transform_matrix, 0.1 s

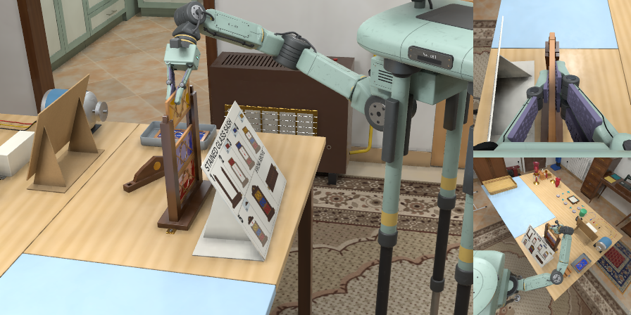R 557 501 352, -39 58 -71, 83 56 0, 6. Base. Camera -883 1512 1056, 68 -58 -45, -66 -75 -4
matrix: -0.396 0.829 -0.395 0.557 0.587 0.559 0.585 0.501 0.706 0.000 -0.708 0.352; gripper: 0.006
base: 0.000 0.000 0.000

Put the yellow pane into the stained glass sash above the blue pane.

matrix: -0.396 0.829 -0.395 0.558 0.587 0.559 0.585 0.500 0.706 -0.001 -0.708 0.322; gripper: 0.000
